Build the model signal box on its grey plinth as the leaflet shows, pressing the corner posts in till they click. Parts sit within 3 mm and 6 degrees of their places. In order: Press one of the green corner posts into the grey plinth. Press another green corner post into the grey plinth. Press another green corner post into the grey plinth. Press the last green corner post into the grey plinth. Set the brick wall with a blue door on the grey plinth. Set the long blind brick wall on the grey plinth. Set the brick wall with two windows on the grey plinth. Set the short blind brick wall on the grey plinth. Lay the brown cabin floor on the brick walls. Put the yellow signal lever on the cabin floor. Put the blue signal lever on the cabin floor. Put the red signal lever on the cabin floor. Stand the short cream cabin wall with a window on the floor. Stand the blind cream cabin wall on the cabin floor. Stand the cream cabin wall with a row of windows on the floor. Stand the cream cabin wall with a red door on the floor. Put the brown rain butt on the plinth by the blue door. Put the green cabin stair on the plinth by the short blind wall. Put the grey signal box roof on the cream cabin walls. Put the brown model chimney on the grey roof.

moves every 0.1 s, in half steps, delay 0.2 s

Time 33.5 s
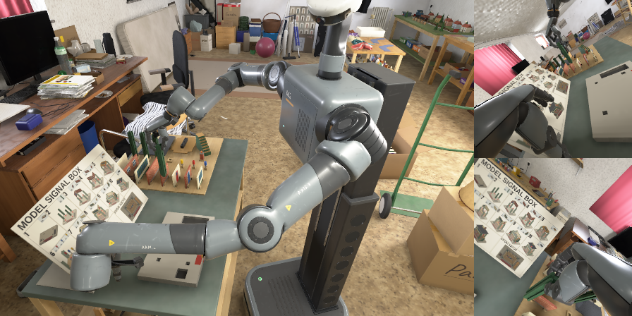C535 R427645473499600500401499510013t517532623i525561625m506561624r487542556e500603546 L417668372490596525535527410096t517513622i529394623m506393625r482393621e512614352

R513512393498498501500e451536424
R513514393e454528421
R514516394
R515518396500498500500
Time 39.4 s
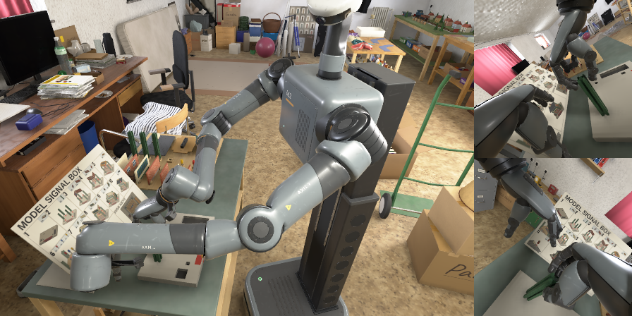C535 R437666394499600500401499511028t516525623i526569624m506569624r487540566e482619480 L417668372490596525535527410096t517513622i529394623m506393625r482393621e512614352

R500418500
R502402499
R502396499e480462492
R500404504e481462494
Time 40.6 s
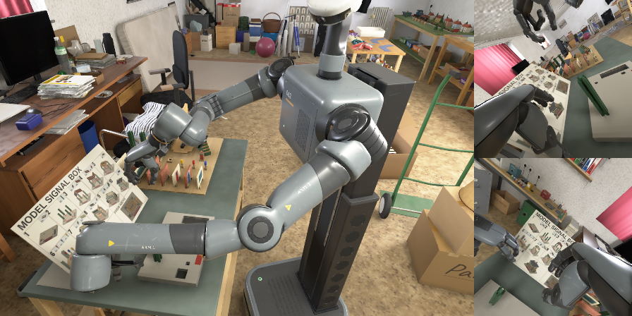C535 R431631418499600499401499511032t517523623i526571624m506571624r487541567e477611503 L417668372490596525535527410096t517513622i529394623m506393625r482393621e512614352

R477512605e531498589
R479516604e536494585
R479518604e541492581
R477518605e543488576
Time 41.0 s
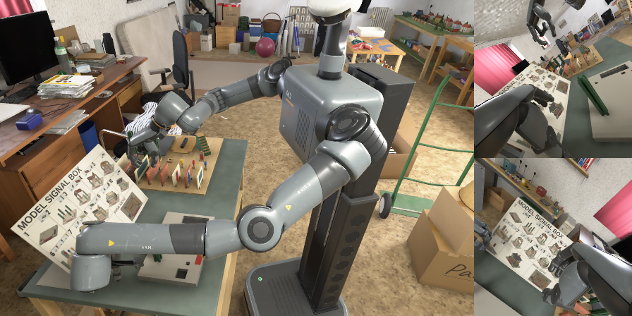C535 R426633441499600499401499511032t517523623i526571624m506571624r487541567e484611522 L417668372490596525535527410096t517513622i529394623m506393625r482393621e512614352

R476520603e546486572
R478520602502502499500e548484567
R479522604e550482560
R478522602e551478556
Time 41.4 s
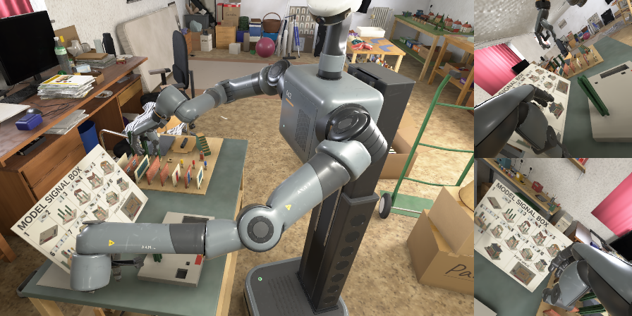C535 R421637464499600500401499511032t517523623i526571624m506571624r487541567e495608539 L417668372490596525535527410096t517513622i529394623m506393625r482393621e512614352

R478524602e549474552
R479524604
R478524602
R478524602
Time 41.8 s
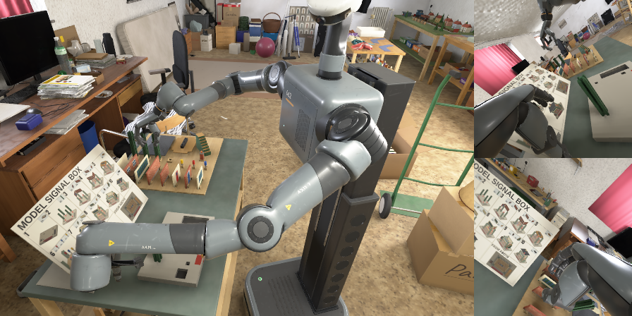C535 R416643486500600500401500512032t517523623i526571624m506571624r487541567e505603550 L417668372490596525535527410096t517513622i529394623m506393625r482393621e512614352

R478526602
R478528602
R480530601
R480530601e518482513
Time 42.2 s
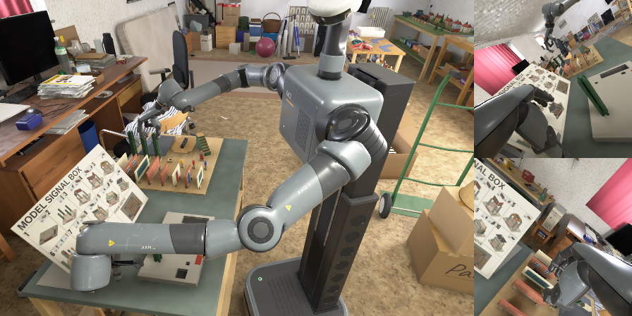C535 R411648509500600500401500512032t517523623i526571624m506571624r487541567e513598556 L417668372490596525535527410096t517513622i529394623m506393625r482393621e512614352

R479532599500502500500e512486508
R479530593
R486528571
R490522548
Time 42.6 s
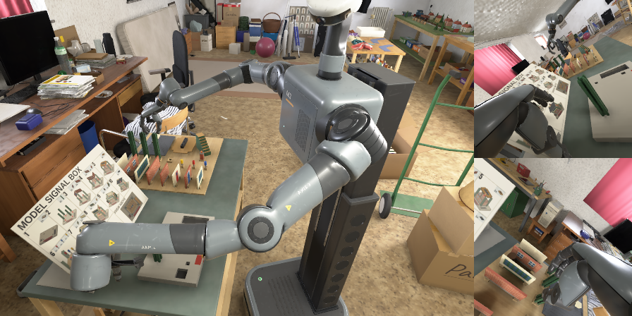C535 R406655531500600500401500512032t517523623i526571624m506571624r487541567e516596558 L417668372490596525535527410096t517513622i529394623m506393625r482393621e512614352

R495512525
hold
R502500499
hold
